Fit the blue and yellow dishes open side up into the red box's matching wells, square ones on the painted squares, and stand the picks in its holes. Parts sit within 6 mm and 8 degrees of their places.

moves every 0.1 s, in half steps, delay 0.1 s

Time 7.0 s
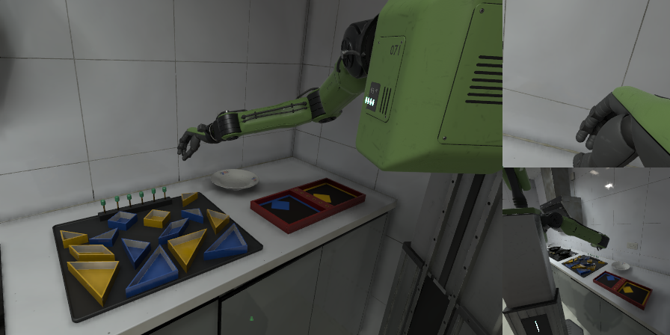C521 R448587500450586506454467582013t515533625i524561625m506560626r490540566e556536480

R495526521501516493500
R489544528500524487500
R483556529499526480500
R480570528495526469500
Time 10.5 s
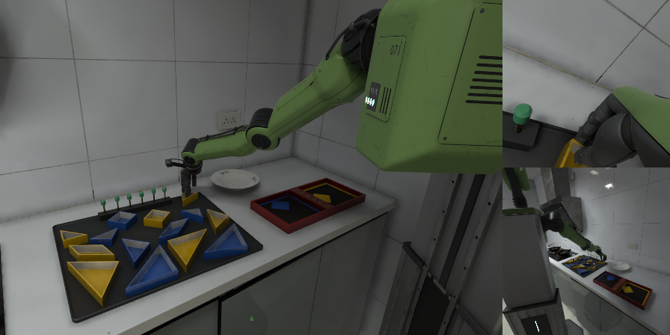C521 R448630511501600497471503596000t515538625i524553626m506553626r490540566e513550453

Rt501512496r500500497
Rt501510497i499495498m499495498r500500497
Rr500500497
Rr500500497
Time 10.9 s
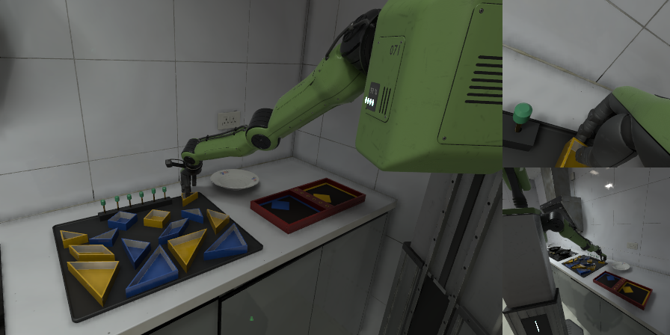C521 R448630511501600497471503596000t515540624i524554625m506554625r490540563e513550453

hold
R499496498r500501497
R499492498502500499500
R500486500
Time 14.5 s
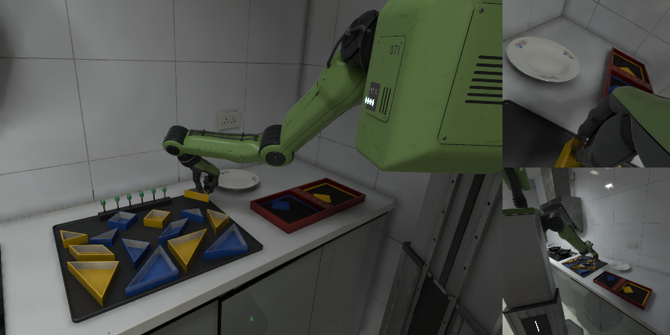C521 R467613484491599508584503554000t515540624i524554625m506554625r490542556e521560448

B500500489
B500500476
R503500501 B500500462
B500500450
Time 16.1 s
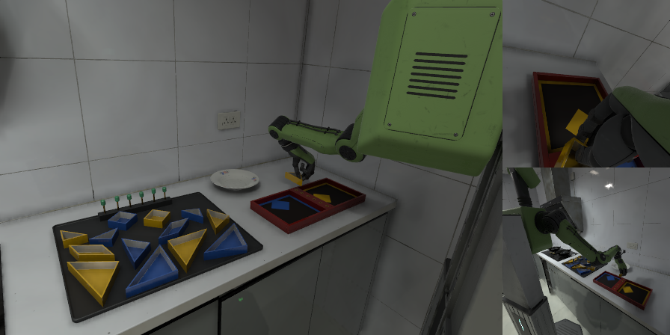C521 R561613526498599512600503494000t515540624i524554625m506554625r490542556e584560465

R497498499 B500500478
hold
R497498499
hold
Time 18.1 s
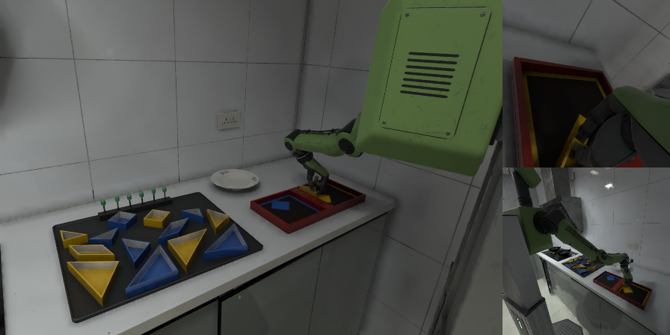C521 R570627527496600499599504489000t515540624i524554625m506554625r490542556e580556468

R497504499
R500502500500500500500
hold
R500500500
hold
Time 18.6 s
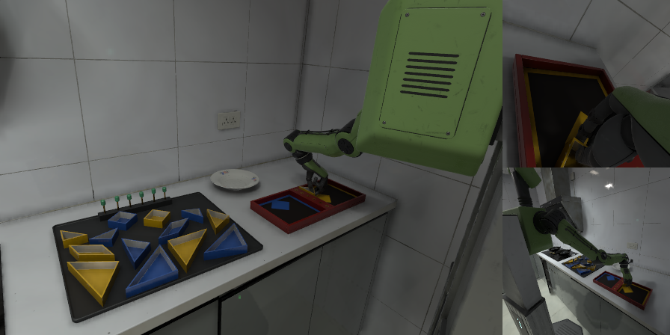C521 R570628527496600499599504489000t515540624i524554625m506554625r490542556e579556468

Rt501508497i499496499m500496498r500501500
Rt500503499i500499499m500499499
Rt500499500i500501500m500501500r500499500
Rt500498500i500502500m500502500r500499500
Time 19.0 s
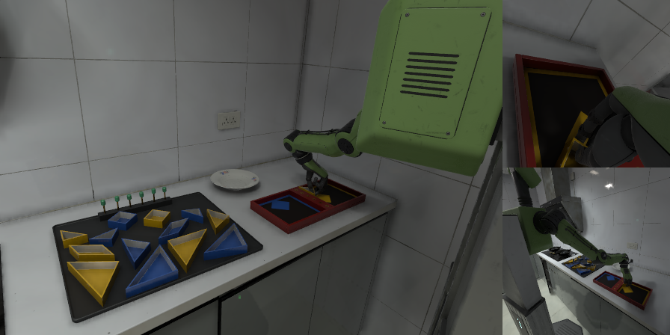C521 R570628527496600499599504489001t515539624i524555625m506555625r490543556e579556468

Rt500497500i500503500m500503500
Rt500496500i500504500m500504500
Rt500496500i500504500m500505500r500499504
Rt500497500m500503500r500499505
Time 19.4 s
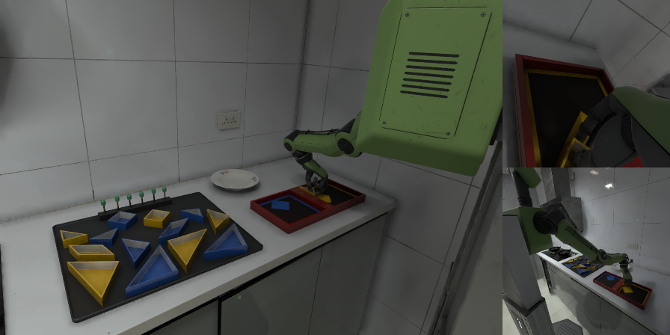C521 R570628527496600499599504489009t515535624i524559625m506559625r490541557e579556468

Rt500498500r500498506
Rr500499506
hold
hold
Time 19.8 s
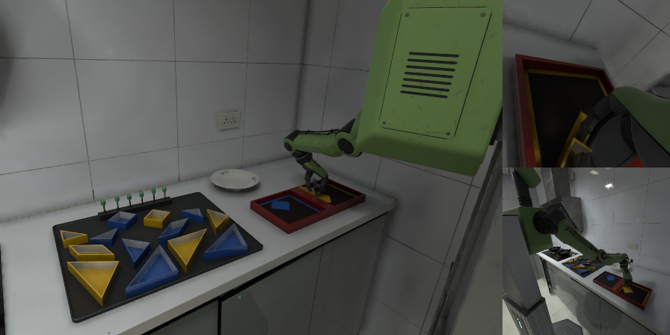C521 R570628527496600499599504489012t515533624i524560625m506560625r490540565e579556468

R500498500
R500490500r500500501
R499476498499500498500
R497460499500500496500
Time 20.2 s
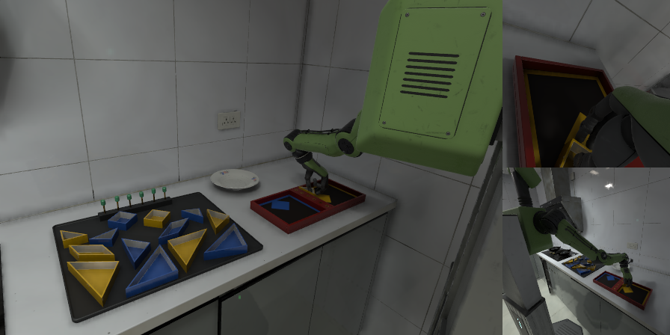C521 R570627527496600499599504489012t515533624i524560625m506560625r490540566e579556468

R497452499500498496500
R494460501500486500500
R489474505500470504500
R484490508500454509500
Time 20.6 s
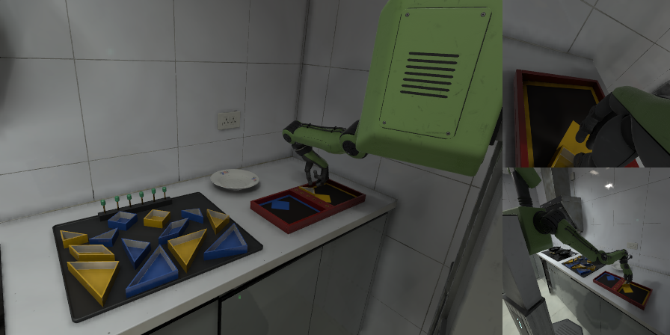C521 R569618527497600499600503496012t515533624i524560625m506560625r490540566e583557467

R477500512501442511500
R470504511504434512500
R465502511507432510500
R460498509509430509500
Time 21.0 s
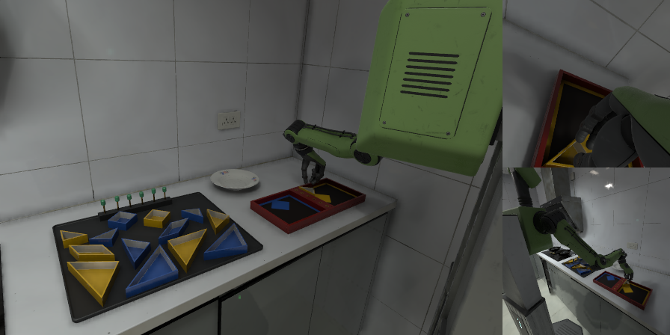C521 R564618530491600498592509538012t515533624i524560625m506560625r490540566e590561464

R456496506513430507500
R452496502515430508500
R452496497516432505500
R456498493516440505500
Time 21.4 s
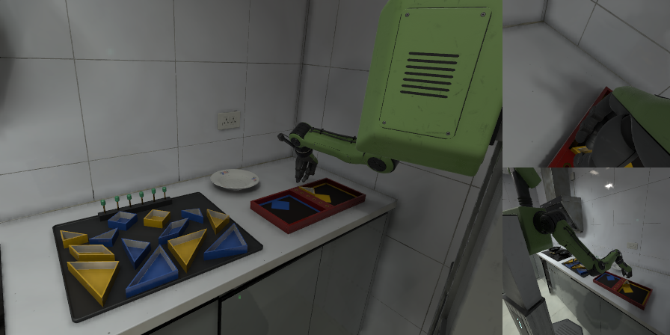C521 R553617531486599502557507582012t515533624i524560625m506560625r490540566e600565457

R459500489515448504500
R467500488513458503500
R474500488510468502500
R486502494505482502500
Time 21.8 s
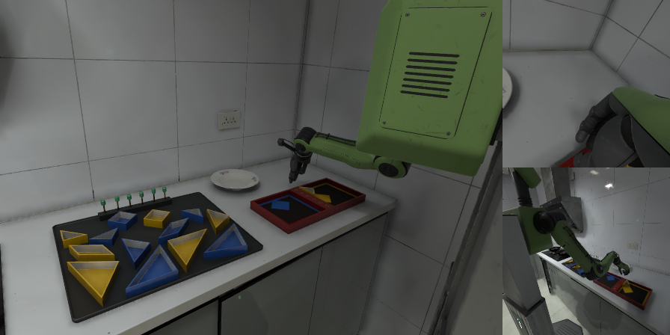C521 R547617529483598505530500595012t515533624i524560625m506560625r490540566e604566454

hold
hold
hold
hold
B500500507
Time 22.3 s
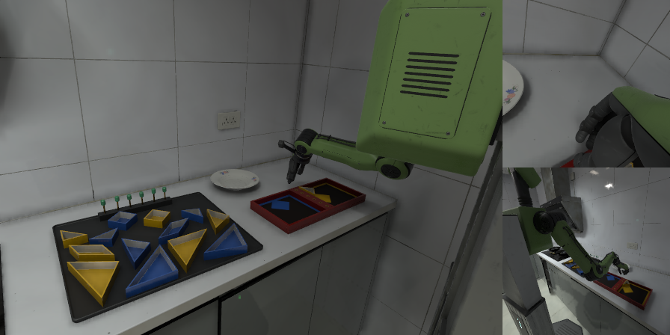C521 R546617529482598506525499597012t515533624i524560625m506560625r490540566e606566453

B500500519
R499500498 B500500534
R497500499 B500500547
R497498499 B500500559
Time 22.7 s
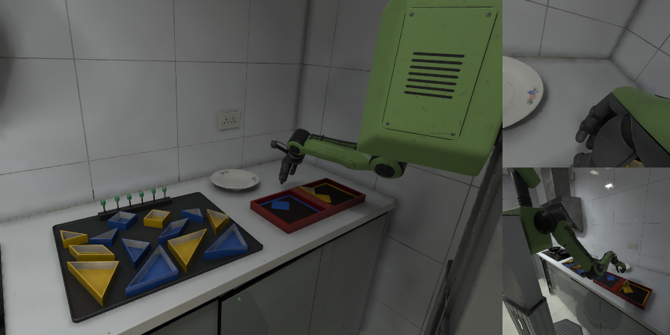C521 R532617525481598504517499599012t515533624i524560625m506560625r490540566e598567455

R497498499 B500500568
B500500573
R497500499 B500500577
B500500578
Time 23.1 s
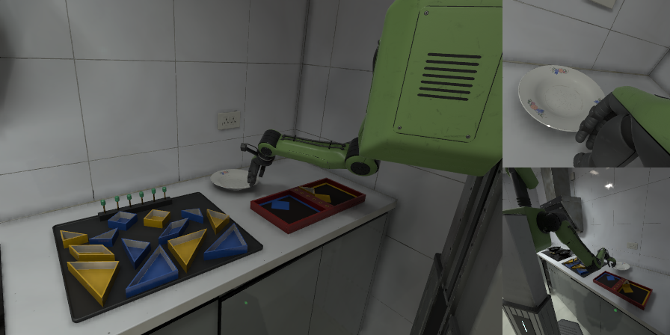C521 R504617514481598501499499600012t515533624i524560625m506560625r490540566e584567457

B500500576
B500500571
B500500565
B500500555
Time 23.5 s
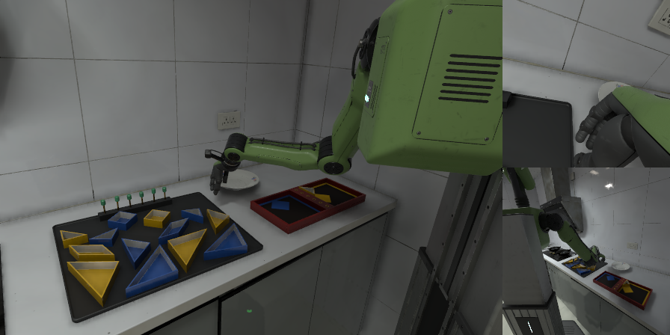C521 R473617494481598497478499598012t515533624i524560625m506560625r490540566e563567456

R502500499 B500500543
R503500501 B500500529
B500500515
R504500503
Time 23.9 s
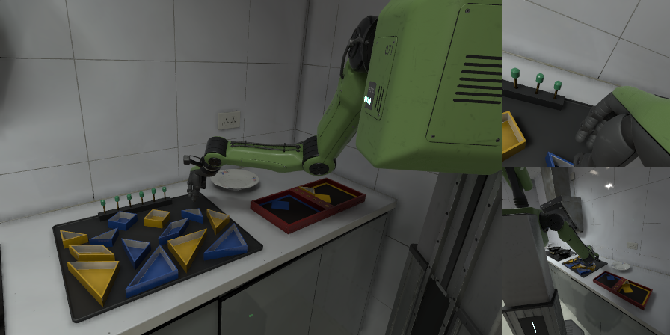C521 R458617481482598495467499594012t515533624i524560625m506560625r490540566e550567453

hold
hold
hold
R500502500
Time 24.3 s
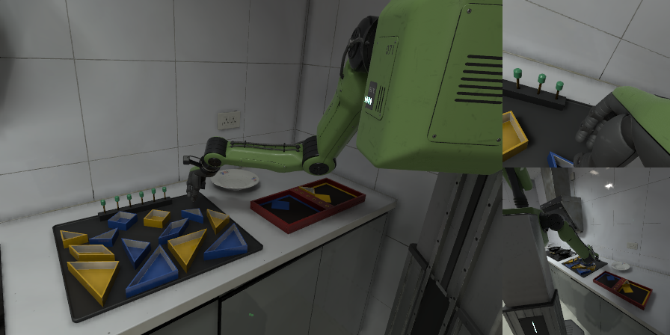C521 R459617481482598495467499594012t515533624i524560625m506560625r490540566e551566453

R500514500
R498528501497500499500
R498536501496500500500
R500536500496500500500
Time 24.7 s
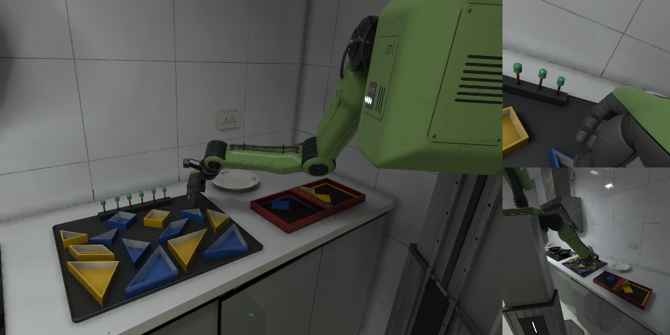C521 R459622482482598493467501594012t515533624i524560625m506560625r490540566e550567452

R500536500
R500534500497500499500
R500528500497500499500
R500520500
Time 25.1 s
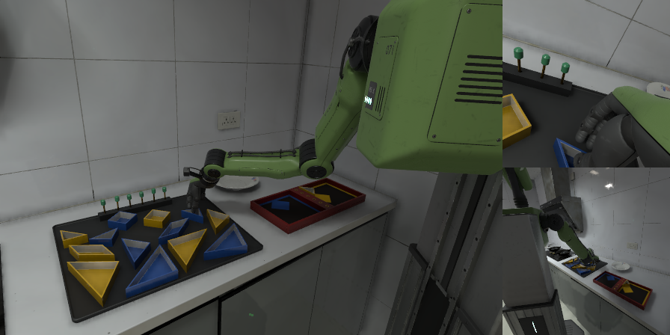C521 R459628482483598491467503594012t515533624i524560625m506560625r490540566e549568450

hold
R500502500500500500500
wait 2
Rt500505500i500496500m500495500
hold
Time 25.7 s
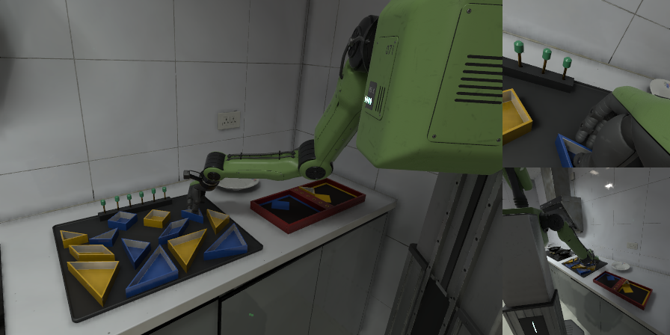C521 R459630482483598490466504594012t515533624i524560625m506560625r490540566e548568449

Rt500505500i500496500m500495500
Rt500505500i499495500m500495500
Rt500505500m500495500
Rt500500499i500495500m500500499
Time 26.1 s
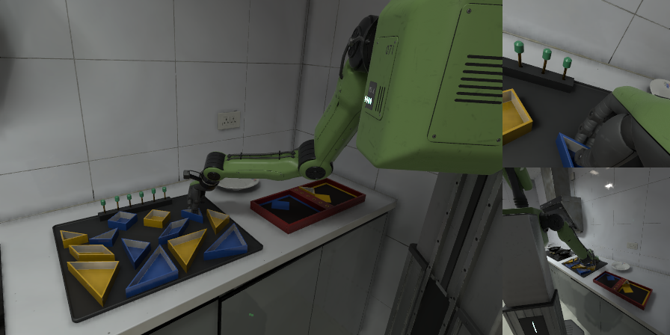C521 R459630482483598490466504594002t515538625i524555625m506555626r490540566e548568449

Rt501505498i500499499m500498498
Rt501509497i499498499m500497498r500501498
Rt501514496i498497498m500495498r500500497
Rt501512496r500500497
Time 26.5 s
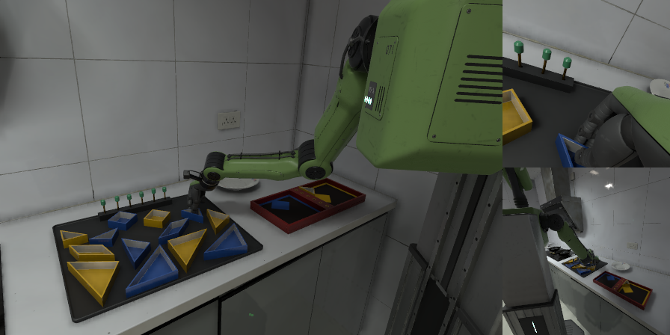C521 R459630482483598490466504594000t515539624i524554625m506554625r490540565e548568449

Ri499495498m499494497r500500497
Ri499494498r500500497
Rr500500497
hold
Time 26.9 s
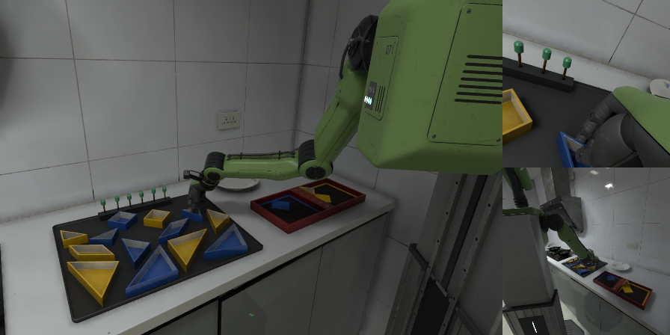C521 R459630482483598490466504594000t515540624i523554625m506554625r490540561e548568449

Rm500494498r500501497
R500494500
R500482500e502482499
R500466500i499495498r500501498e500464500
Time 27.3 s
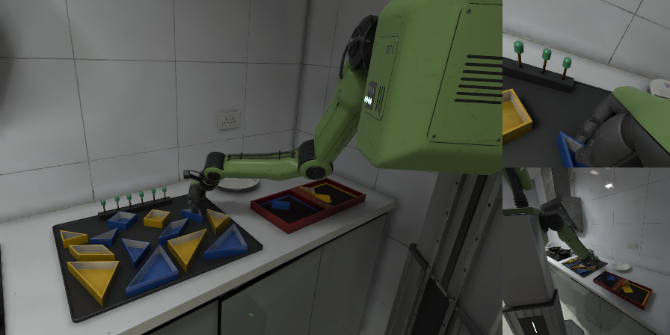C521 R459630482483598490466503594000t515540624i523554625m506553625r490541558e548568449

R502452499e503454501
R502446499e504454503
R500448500r500501499e501454502
R500460500e499456498
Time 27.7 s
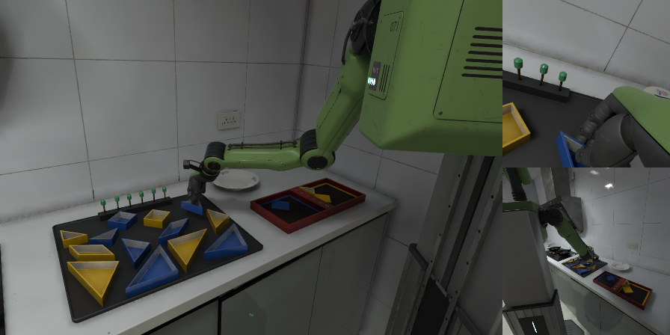C521 R459621482482598490467503594000t515540624i523554625m506553625r490542556e548560450

R499476498e498468496
hold
hold
R500500500
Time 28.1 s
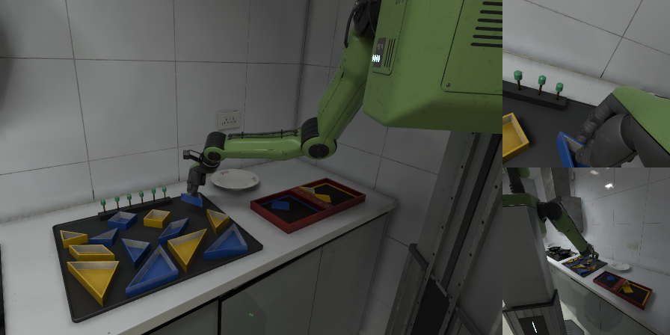C521 R459615482483598490466504594000t515540624i523554625m506553625r490543556e548553449

hold
hold
R506498504499506498500
R512498510496514497500
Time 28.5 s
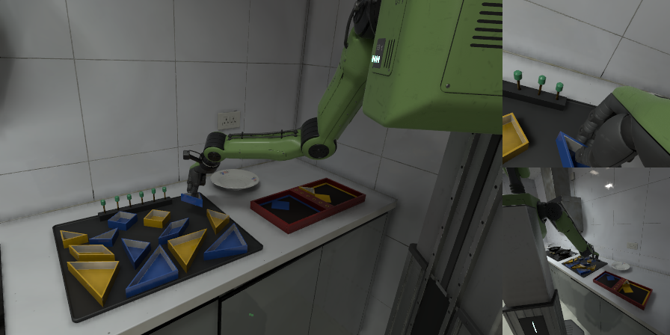C521 R459615482483598490468504595000t515540624i523554625m506553625r490543556e548553449

R517498516496524497500
R522498518494530496500
R528496520494536496500
R531494522494540496500
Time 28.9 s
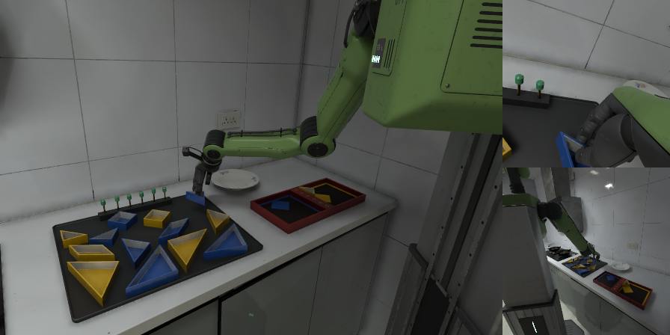C521 R464615486483598490488508599000t515540624i523554625m506553625r490543556e547552451

R532494524496546496500
R533496521496550496500
R534496519496552496500
R535496516498552496500
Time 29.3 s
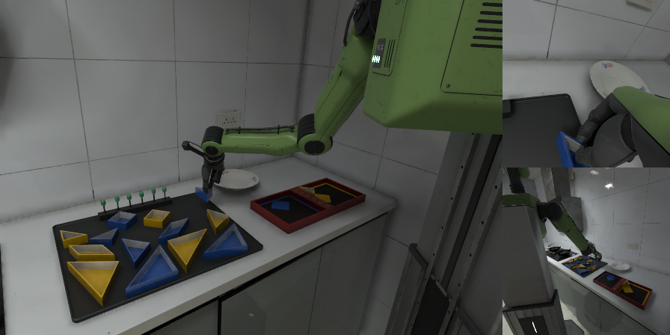C521 R470614490483598492518511598000t515540624i523554625m506553625r490543556e546551452

R534496514499552498500t500511496i499496498m499494496
R534500510501552497500
R530498507501552497500
R530498507503552496500
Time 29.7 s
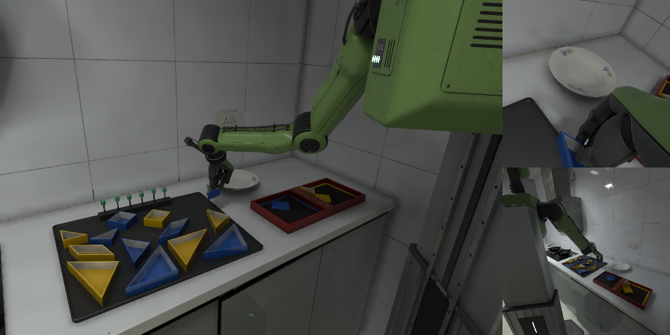C521 R477614493482598499557511581000t515540624i523554625m506553625r490543556e542550452

R531498504504552496500
R533498503506552495500
R533498503509550496500
R532496502509550496500
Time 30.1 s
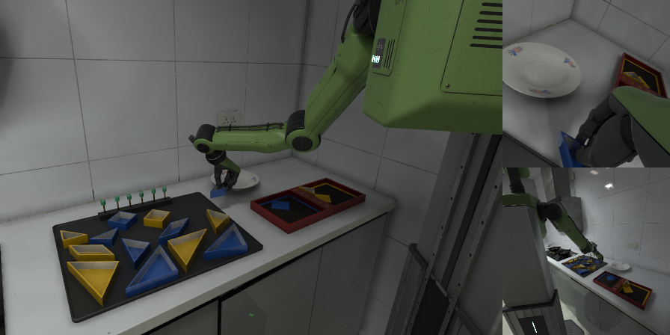C521 R483614494486599508581507558000t515540624i523554625m506553624r490543556e538550451

R531496500511546495500
R527496500511540495500
R522496500508530494500
R516496501506522495500
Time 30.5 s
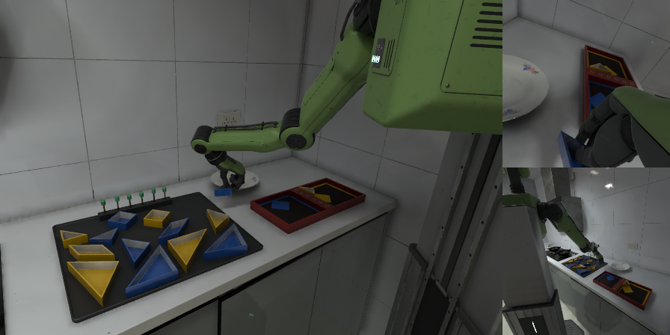C521 R490613495494598519595500531000t515540624i523554625m506553624r490543556e534548451

R509498500504512498500
hold
hold
hold
B500500496
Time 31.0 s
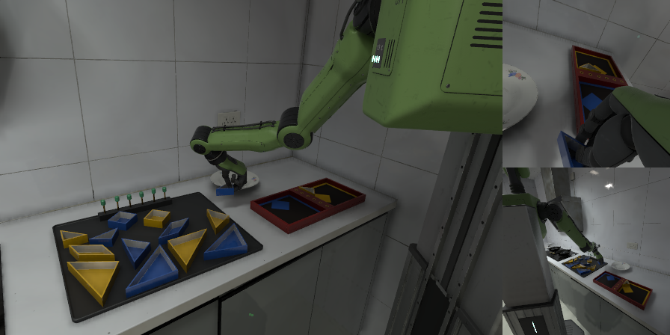C521 R491613495496598521597498524000t515540624i523554625m506553624r490543556e533548451

B500500485
B500500467
R503500501 B500500450
R504500503500502500500 B500500438
